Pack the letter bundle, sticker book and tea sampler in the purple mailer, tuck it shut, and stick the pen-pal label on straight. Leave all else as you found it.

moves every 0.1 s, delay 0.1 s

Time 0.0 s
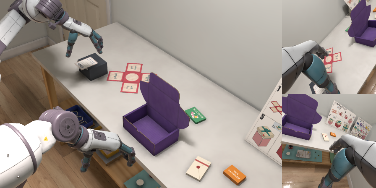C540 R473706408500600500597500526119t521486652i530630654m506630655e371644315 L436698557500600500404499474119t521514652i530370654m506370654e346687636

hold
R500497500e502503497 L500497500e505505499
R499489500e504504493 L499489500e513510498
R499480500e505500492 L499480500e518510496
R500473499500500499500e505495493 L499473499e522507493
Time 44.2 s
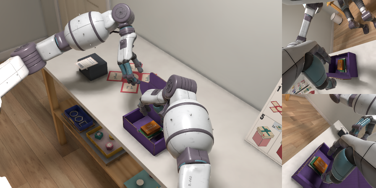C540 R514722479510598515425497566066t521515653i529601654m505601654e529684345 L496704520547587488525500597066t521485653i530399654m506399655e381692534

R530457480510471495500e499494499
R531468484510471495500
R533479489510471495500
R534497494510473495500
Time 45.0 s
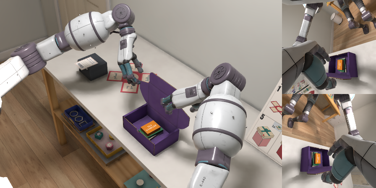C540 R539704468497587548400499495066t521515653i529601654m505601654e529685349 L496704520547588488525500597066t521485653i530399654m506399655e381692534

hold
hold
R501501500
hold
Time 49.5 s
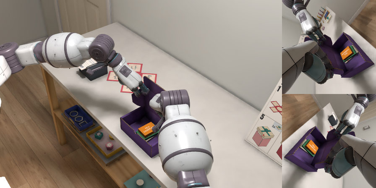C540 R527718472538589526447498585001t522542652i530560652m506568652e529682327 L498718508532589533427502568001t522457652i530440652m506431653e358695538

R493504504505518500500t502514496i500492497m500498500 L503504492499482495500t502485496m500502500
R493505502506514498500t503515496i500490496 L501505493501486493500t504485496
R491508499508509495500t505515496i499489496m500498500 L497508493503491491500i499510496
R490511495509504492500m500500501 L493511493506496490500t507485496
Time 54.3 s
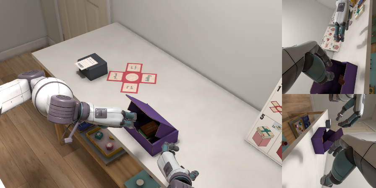C540 R538725424555557561436482574085t521505653i530610655m506610654e503682263 L486714458542576550409537520020t521463653i530422655m506422654e381722527

R528496478498494506500 L508482497492488493500
R533495481497491509500 L508481501491486490500
R541492488496487514500e517508522 L508479508489483486500e519506488
R542487507495484518500 L508479516487480482500e512510490
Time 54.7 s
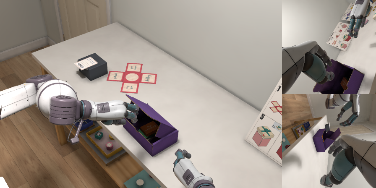C540 R550723414541564565430477567085t521505653i530610655m506610654e501683261 L489706457542578547413549496020t521463653i530422655m506422654e391724522

R531489533494484519500 L508482525487480480500e502514493
R516490555493486517500 L506487532488481479500e493519495
R502493565493488515500e539513578 L502491537489483478500e483522498
R494495567494490513500e531526576 L500495531492487482500e482519500
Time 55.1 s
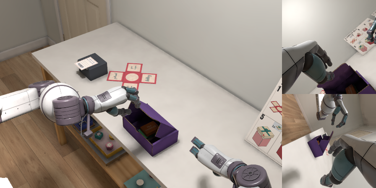C540 R559719427509575565424463553085t521505653i530610655m506610654e516685283 L492699467550574545434566464020t521463653i530422655m506422654e393729519

R489499565495492511500e523529572 L500498518497493490500
R487500564495493510500e517525571 L501500505500498496500
R484500562496494509500e513519569
R481501562496494509500e508520569
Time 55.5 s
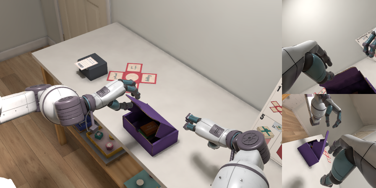C540 R555718450491579561424455548085t521505653i530610655m506610654e526695313 L492698474555570546446572456020t521463653i530422655m506422654e388734519

R478502562496494509500
R477505561496494509500
R475506559497495509500e496516566
R472509557497495510500e492516563
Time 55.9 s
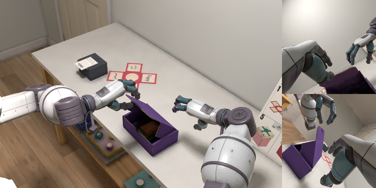C540 R546719474475580554426448543085t521505653i530610655m506610654e528701341 L492698474555569546447572456020t521463653i530422655m506422654e388734519

R468513554496495511500e487521563
R468515548495495511500e484520556
R468517538496495510500e485518545
R476515525497497508500e490511529
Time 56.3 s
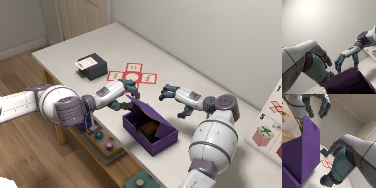C540 R531724497457578546433439541085t521505653i530610655m506610654e523709366 L492698474555569546446572456020t521463653i530422655m506422654e388734519

R487508512
hold
hold
hold
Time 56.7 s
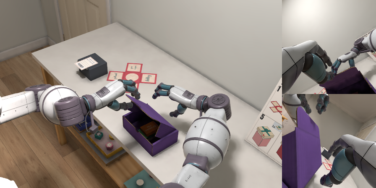C540 R526727502452576544435436541085t521505653i530610655m506610654e520712374 L492698473556569546446572456020t521463653i530422655m506422654e388734519

hold
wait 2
R499499500
hold
hold
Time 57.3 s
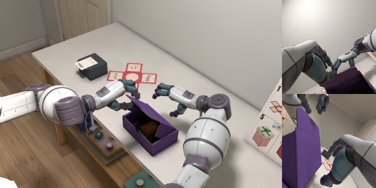C540 R526727502453576544435436541085t521505653i530610655m506610654e520712373 L492698473556569546446572456020t521463653i530422655m506422654e388734519

hold
R494509501500502500500 L501502501499500501500t500496500i500503500m500503500
R488516501500503500500 L502503502499501502500t500494500i500505500m500504500
R487519501500504500500 L503505503498502502500i500505500m500505500
R490513502 L502504504498502502500t500495500i500505500m500505500
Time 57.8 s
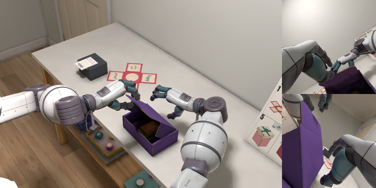C540 R523731502454576545436436543085t521505653i530610655m506610654e520714371 L493699474555571545445571456013t522458653i530425655m506425654e387734519

R491511502500502501500 L502505504498502502500t500495500i500505500m500505500
R491509502 L502504504499502502500t500495500i500506500m500505500
R495505501 L503505503498502502500t500495500i500506500m500505500
R498502500500501500500 L502506503498502502500t500495500i500505500m500505500
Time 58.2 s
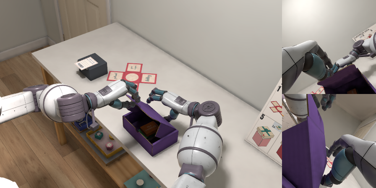C540 R519735503455576546438436545085t521505653i530610655m506610654e520718368 L494701475554573541442568456001t522453654i530432655m506431654e385735520

L501509502t500497499i500503499m500501500
R500501500500500500500 L499511500500501501500t501489496i500508497m500503498
R500500500 L499512499t501482493i499512495m500506497
R500500500500499499500 L499511499t501487496i499509497m500504499e494504500
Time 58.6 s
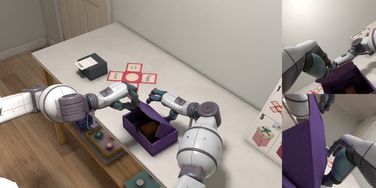C540 R519736503455576546438436545085t521505653i530610655m506610654e520719368 L494705476553575539440566456000t522449653i530435655m506435653e383737520

L500511500501500499500t501496499i500504499m500500501e493504501
Rt501501500 L500511500t501499500i501503499e493505500
L500514501501500498500e490508499
L501516500502500497500t500498499i500502499m500498501e488510499
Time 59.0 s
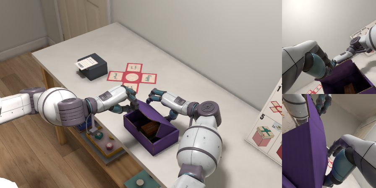C540 R519735503455577546437436544085t519504653i530610655m506610654e520719368 L493708475554574540441568457000t521449653i530435655m506438653e381739520

R499501500t505502500 L500519500504500495500e484513498
R499501500500499500500t507503501 L500522499505500494500i500501500e481515497
R499501499501499500500 L500526500505499493500e478517497
R499501499501499500500t510505501 L501529501505499493500t500497499e477518497
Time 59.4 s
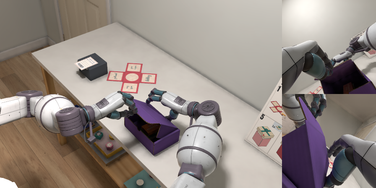C540 R519735503455577546435437542087t516503652i530610655m506610654e520718369 L491713474560567544446574461000t521450653i530436654m506439652e375743519

R498502499501499500500t512507501 L503530502505500494500e478517496
R497502499500499500500t514507502 L505528503504500495500e481514496
R497501499500499499500t513506501 L505524504503500496500e485510497
R497501498501499499500t511506501 L505520504t500497499
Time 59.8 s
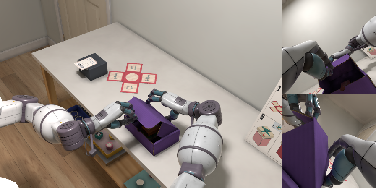C540 R519735502455576546434436540085t519504653i530611654m506610654e519718370 L492721474565560548452580465000t521450653i530436654m506438653e367749517

R498501499501499499500 L506517505500500500500
R499501499501499500500 L507514505499500501500
R499500499500499500500 L507512505498500502500
R498500498500498500500t503502500 L506511505498500503500
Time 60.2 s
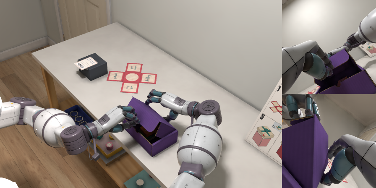C540 R519736502455576547432437537082t526508654i530610655m506610654e519719370 L494729475565559548453581465000t521450653i531435655m506436654e364752516

R498500498501498499500t502501500 L505509504498500504500
R498501499502497498500t501501500 L504509503498500503500e502497501
R498501498502496497500t500500501 L504509503498500503500
R498501498502495497500t499500500e500495504 L503509502
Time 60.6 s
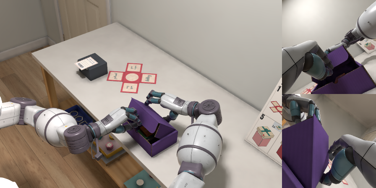C540 R518736501455576547429438533082t526508653i530610655m506610654e519719371 L495733477563563546450578463000t521450653i530435655m506436654e364752516

R498501497503494497500t499500500 L502507501499500501500
R498502496504493496500t498499500 L500506500
R498503497504494496500 L499506500
R498504497503494496500t497498499 L499506500
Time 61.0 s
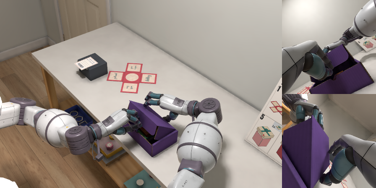C540 R518736500455576547425439525083t524508654i529611654m506610654e519717373 L496735477562564546448577462000t520450653i530436654m506435654e364752516

R498505497502494497500i502498500 L499505499
R498505497502494497500 L498503499
R499506497502495496500i503497501
R498507497503494495500i504496501 L498501500
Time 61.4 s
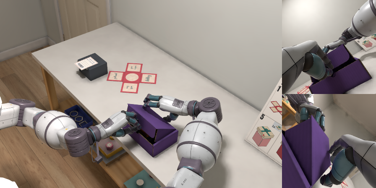C540 R517737499454576547421441517085t522506653i528613654m506610654e518718374 L495737476562564546448577462000t520450653i531436655m506437653e363753515

R498507497503494495500i504495501 L499501500
R498507497503493496500i504493501 L499501500
R498507496503493495500i505493501 L499500500t501493498i500504499m500498501
R499508496503493495500i505492501 L499501500t502485495i499510496m500500499
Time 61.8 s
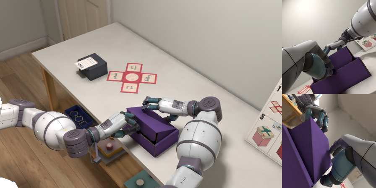C540 R517738498454575547418444508085t521506653i528613654m506610654e518718376 L494738475562564546449577462000t520450653i531435655m506439653e362754515

R499507497 Lt503476491i499515493m500503498
R499506498500497497500i505493500 L501500502
Lm500502499
Ri506492500 Li497514494
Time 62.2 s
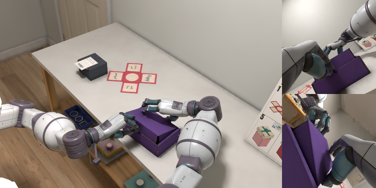C540 R516739498454575547416446504085t521505653i528612655m506610654e517718377 L493738475562564546449577462000t521447652i532437654m506440652e362754515

Rt501500501
R500506498500498497500t501501501i506492501 L498496500t503484493i498509496m500498500
R500506498501497497500 L491492495t501502499i500494500m499491501e501497502
R500507498502496496500i504492501 L485487490t501518500i500480501m499476504e501497502
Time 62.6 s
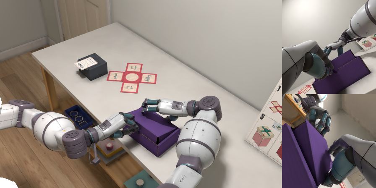C540 R516739497454576546415447503084t521505653i532609655m506610654e517717377 L492737475562564546449577462000t520447652i531436654m506438652e362754515

R500504498502496496500i502495500 L482485487t501527502i500476501m499475503e502498501
R499504498502496496500 L483481488t500528501i500482500m500481501e505497501
R499506497502496497500i501497500e500496502 L486474491i500486500m500488500e510494502
R500508498502496497500i499499500 L487473504t499507500e500489508
